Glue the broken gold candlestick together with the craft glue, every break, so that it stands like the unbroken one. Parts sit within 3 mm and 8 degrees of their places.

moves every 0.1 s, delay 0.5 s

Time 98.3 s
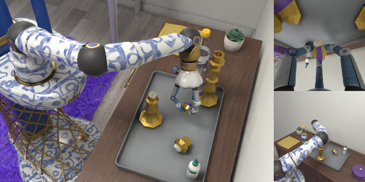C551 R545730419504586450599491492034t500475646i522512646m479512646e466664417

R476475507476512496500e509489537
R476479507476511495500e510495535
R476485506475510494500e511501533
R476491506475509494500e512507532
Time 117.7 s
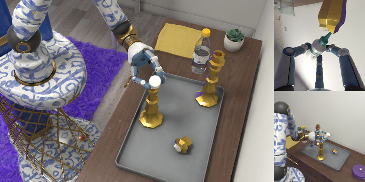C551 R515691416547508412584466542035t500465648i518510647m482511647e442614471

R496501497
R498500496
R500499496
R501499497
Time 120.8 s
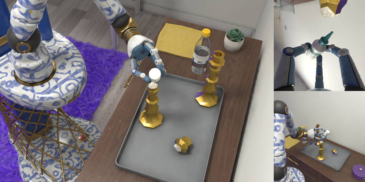C551 R515684418547508412584466542035t500465648i518511647m481511647e437611471

R511508475525501472500
R511512476525502473500
R511516476526503474500
R510519475526504474500
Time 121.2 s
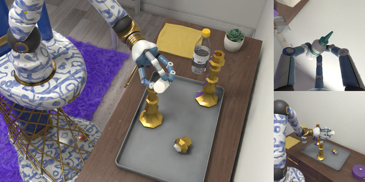C551 R521683408552516416560423523035t500465648i518511647m481511647e433609466

R511523475527504474500
R511528475527504475500
R511532475528505476500
R511535475528506476500
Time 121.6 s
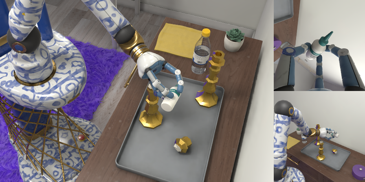C551 R527687397558523422524404489035t500465648i518511647m481511647e433609461

R510539475529507477500
R510543475529507478500
R510546475529507478500
R510549475529508479500
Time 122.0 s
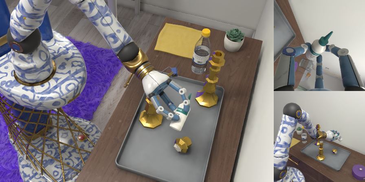C551 R532697386563530428487413452035t500465648i518510647m481511647e439613452

R509551476528508481500
R508550479525507483500
R505542485518505488500
R502532492511503493500
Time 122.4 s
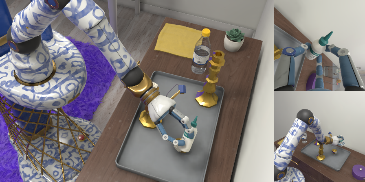C551 R538714376567537435457449426035t500465648i518511647m481511647e446622438

R500522498505501496500
R499516499
R498510500
R499506501
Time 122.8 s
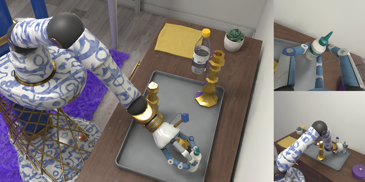C551 R542735367570543443440492421035t500465648i518511647m481511647e450638418

hold
R499503501
hold
hold
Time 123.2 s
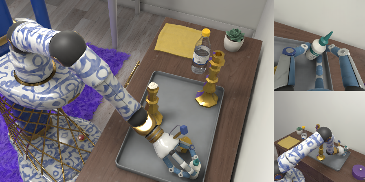C551 R543744365571543444438500421035t500465648i518511647m481511647e451647410

Rt500506499i499500500m500500499
Rt500499500i499500500m500499500
Ri501500500m499500500
Rt500498500i502500500m498500501
Rt500498500i503501500m497501501
Rt500497500i503501500m496501500
Rt500494499i511506500m487506499
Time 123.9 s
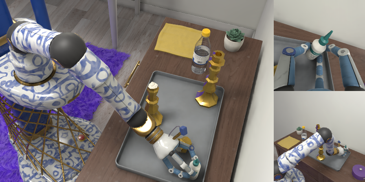C551 R543744365571543444438501421035t500465648i519510647m482511647e451648410

Rt500491499i514508500m483508499
Rt500491498i515509499m483509499
Rt500495499m489506500
Rt500500499
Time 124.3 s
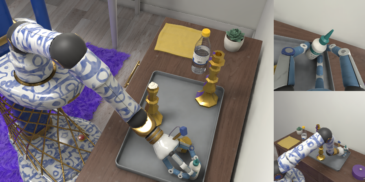C551 R543745365571543444438501421039t500463648i520512647m482512647e451648410

Rt500503500m495502500
Rt500504500i501501500m495502500
Rm494502500
R493497506501501500500m494503500
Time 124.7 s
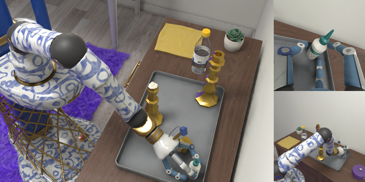C551 R543745365571543444438500421065t500454647i532518647m467519647e451648410

R484490513m493503500
R481478518503502500500
R486465518508505502500m500499500
R494457517513509504500m502499500
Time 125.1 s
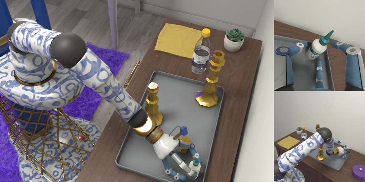C551 R543745365571543444438500421070t500454647i538521646m465521646e451648410

R499454518517513505500m503499500
R502462518518515505500m502499500
R503475517517514504500
R503485516515513504500e518500526
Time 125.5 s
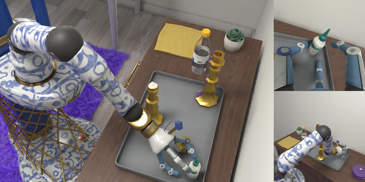C551 R539742368570544444438501422073t500456647i538522646m460523646e448642412

R504491515514513503500e514509504
R504500517515517505500e514518484
R503511519517520507500
R502519520518522508500
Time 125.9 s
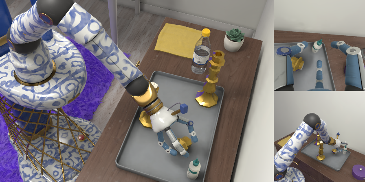C551 R536725375559558444426511433072t500456647i538522646m461523646e444624429

R503523520517523508500
R503524520515524508500
R503523520513524509500
R502519518511523509500
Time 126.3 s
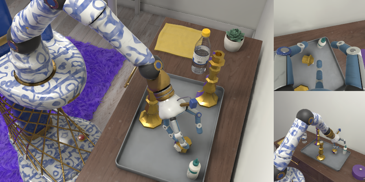C551 R538720381542575448412520457072t500456647i538522646m462522646e446622437

R501516515509520508500
R500514510506514506500
R499511505503509504500
R498507501
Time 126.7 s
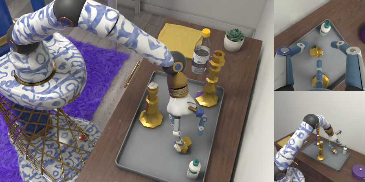C551 R539729389516589458401515493072t500456647i538522646m462522646e455632431

R497504501500501500500
R498502501
R498501501500500500500
hold
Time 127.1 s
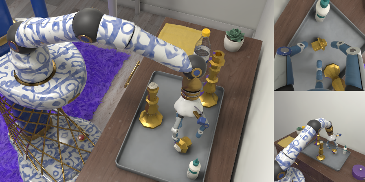C551 R540736396495595469403502523072t500456647i538522646m462522646e465645430

hold
R497509497499500500500t500502500i499499500m501499500
R496519493497500500500t500505500i496498500m504498500
R496521492t500505500
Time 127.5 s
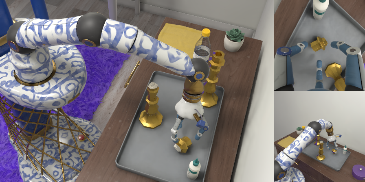C551 R540738396492595470404501527072t500456647i538522646m462522646e466647430

R496517495t500504500i496498500m504498500
R496513497t500503500i497498500m503498500
R497509498t500507498i492495498m509495498
R498505499t500502500i499499500m502499500
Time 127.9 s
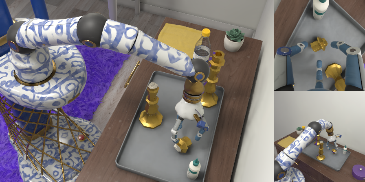C551 R540739395492595470404500527072t500456647i538522646m462522646e467648430

Rt500499500
Rm497502501
hold
Rt500503500i498499500m502499500
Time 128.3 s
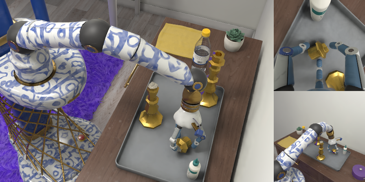C551 R539747392491594468404500527063t500461647i534520646m465520647e468652429

Rt500509500i493496500m508496500
Rt500512500i490494500m510494500
Rt500512500i490494500m510494500
Rt500500499i499500500m501499500
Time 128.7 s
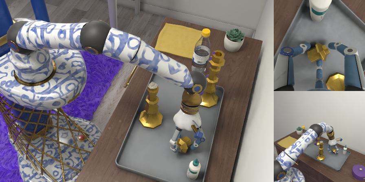C551 R539748391492594468404501527059t500463646i532519646m468519647e468653428

Rt500502498i496498498m505497497
Rt500506497i491495496m510494495
Rt500508497i489494496m512493495
Rt500510497i489494496m511493496
Ri491496497m511492496
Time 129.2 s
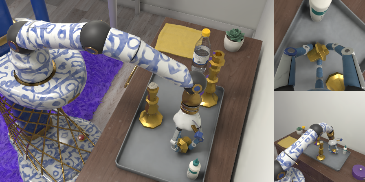C551 R539748391492594468404501527044t500471647i527515647m474515647e468653428

Ri493497497
Rm510491496
hold
R497498502500499500500
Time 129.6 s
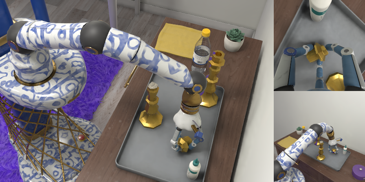C551 R539748391492594468404501527039t500472646i524513645m476515646e468653428

R497489501501495501500
R497481500502490502500
R495484499504480503500
R494492499506470504500i494498498m510490495
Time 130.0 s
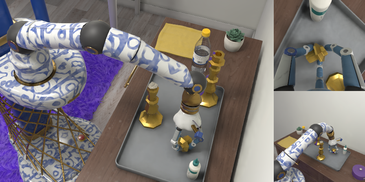C551 R539748391492594468404501527037t500473646i522512645m476515646e468653428

R493498498507464504500
R493500498507463503500e494513480
R493500498507462502500
R493500498506462502500
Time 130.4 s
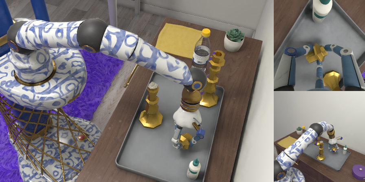C551 R539744391492595469402499520037t500473646i522512645m476515646e466650427

R493500497505462501500
R493501498504461500500
R493501498504461499500
R493501498503462498500
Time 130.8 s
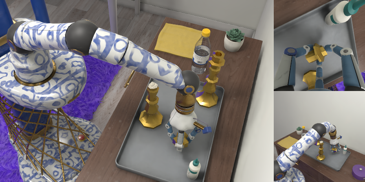C551 R537743390501598478407493465037t500473646i521512645m476514646e460647421

R493501497502462497500t500509497i496497499m510489495
R493500498501461497500
R493500498501461496500
R493501498500462495500e494526482
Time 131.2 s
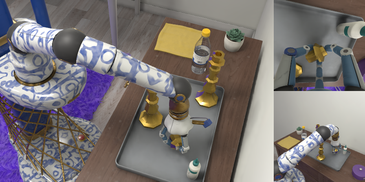C551 R535743389509599488441495419037t500473646i521512645m476514646e453647412

R493502498500462493500e495527483
R494501498499464493500e495528484
R495504498499472494500
R496507500499482496500
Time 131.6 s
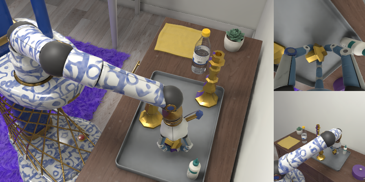C551 R533743388516599498494499400037t500473646i521512645m475514646e445650404

R498506501499490497500
R498503501500495499500i497499499m511489495
R498501501500498500500
hold
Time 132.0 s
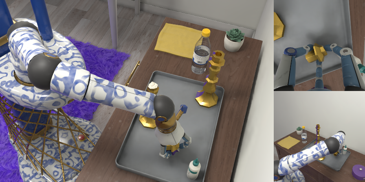C551 R531744387522597507541498409037t500473646i521512645m475513646e438654396

hold
hold
hold
hold
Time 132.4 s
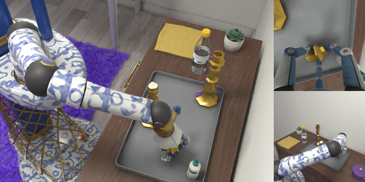C551 R530746387524596512558496418037t500473646i521512645m475513646e435658394

R499501501
R499502501
R499503501
R498503501
R498503501
R498502502t499510497i498498500m510489495
R499502502
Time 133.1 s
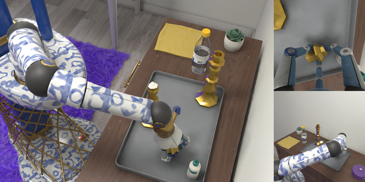C551 R530747387524597511558495418037t500473646i521512645m475513646e436658394

R499503501
R499503501
R498500501t499509497i497499499
hold
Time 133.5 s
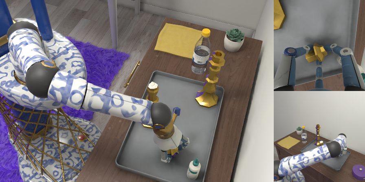C551 R530748387524597511558495418037t500473646i521512645m475513646e436659393

hold
hold
hold
hold
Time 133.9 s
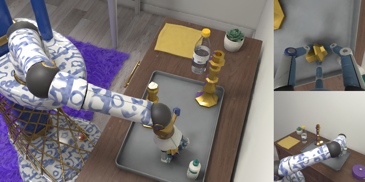C551 R530749387524597511558495418037t500473646i522512646m476513646e436659393

Rt500506498i498499499m506493497
R499500501t500501500i499500500m501498500
Rt500499500i501500500m499500500
Rt500499500i501501500m499501500
Rt500498500i502501500m498501500
Rt500498500i503502500m498501500
Rt500493500i508505500m493503500
Rt500492500i508505500m493504500
Rm495503500
Ri504503501
hold
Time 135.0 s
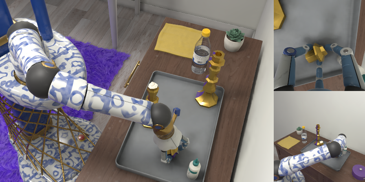C551 R530749387524597511558495418041t500471646i523513646m474515646e436659393

hold
hold
hold
R498496501500500499500
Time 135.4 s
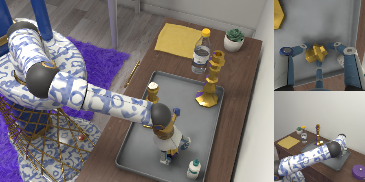C551 R530749387524597511558495418058t500462647i531518646m467518646e436659393

R495484500
R491475499499501496500
R487477499498502491500
R485484500497504486500
R484490502497505481500
R483492503497506477500
R482494503497506476500
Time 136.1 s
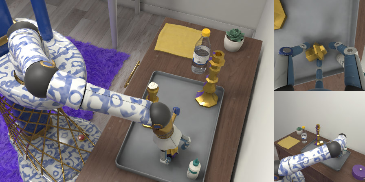C551 R529746387524596511558495418060t500462647i533519647m467519646e434658393

R482497506497506476500e496475515
R483502510498505477500e527465531
R484504508497505476500e540480527
R485510503497505476500e529511500
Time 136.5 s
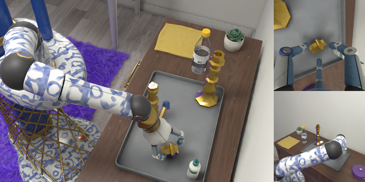C551 R524739386542590506551481416060t500462647i533519647m467519646e420648392

R486515499497505479500e517531479
R493517500498504485500
R500515501499503491500
R503510501499501496500
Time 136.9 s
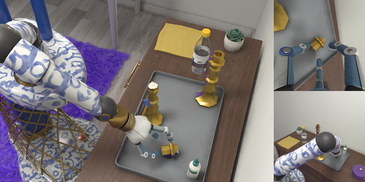C551 R518737387567574499536466413060t500462647i533519647m467519646e417631403

R502505501499500498500
R501502502500500499500
hold
hold
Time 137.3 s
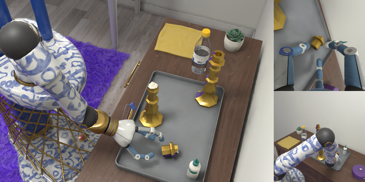C551 R514741388587548491516454413060t500462647i533519647m467519646e424635402

R509505502499500501500
R519510503498500502500
R521511503
R517509501
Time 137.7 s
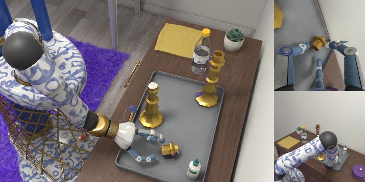C551 R515743388589544489513452413060t500462647i533519647m467519646e425639400

R512507500
R508505501
R503502501
R500500501
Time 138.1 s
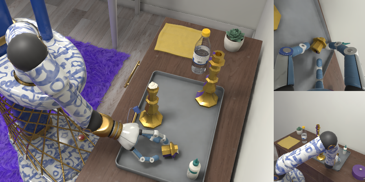C551 R519745388589545489514451414060t500462647i533519647m467519646e429641400

R499500501
hold
Rt500503500i497498500m502499501
Rt500508500i492495500m507496501
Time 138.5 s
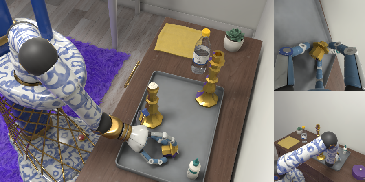C551 R525748388588546489514451414060t500462647i533519647m467519646e434644400

Rt500512500i489494500m510495500
Rt500512500i489494500m511494500
Rt500501500i498499499m503499499
Rt500501498i494497496m505497497
Rt500505497i489494495m510493495
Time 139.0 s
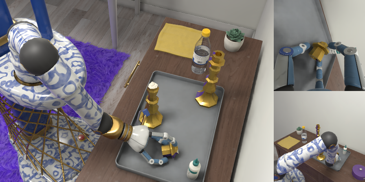C551 R526749388588546489514451414059t500462647i532519647m467519646e434644400

Rt500508497i488493495
Ri490494496
hold
hold
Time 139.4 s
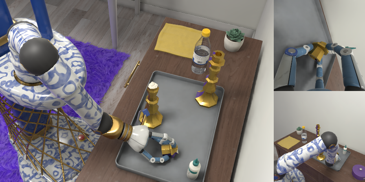C551 R526749388588545489514451414043t500471647i526515648m474516647e434644400

R497483500496498501500m508493497e496495501
R494463498492495502500
R488449497484490504500t500507497i495497498
R484445495476486507500
R482443494471483508500e480464530
R481443496469482509500i497498499m509492496e478469529
